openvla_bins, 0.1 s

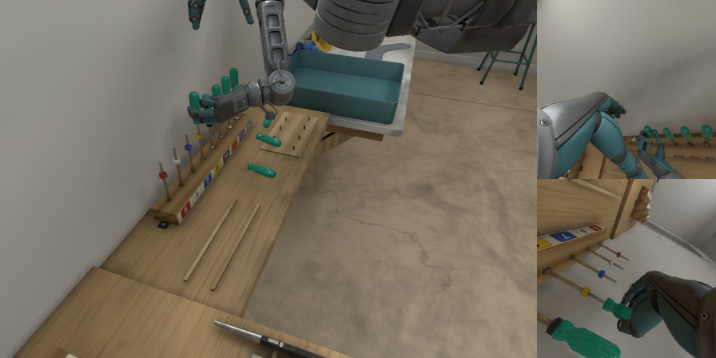R -185 -182 923, -93 -12 34, -34 61 -72, 20, tips 15 30 124, 24 65 126, 6 65 125, -10 43 56. L -99 -349 785, 0 76 65, 99 -9 11, 96, tips 15 12 123, 21 -106 124, 4 -106 125, -13 -107 122. Base. Camera 667, 0 -76 -65

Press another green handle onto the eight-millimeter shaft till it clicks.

128 130 129 128 128 128 14 128 128 128 128 128 128 128 128 128 128 128 128 128 128 128 128 128 128 255 128 128 128 128 128 128 128 128 128 128 128 128 128 128 128
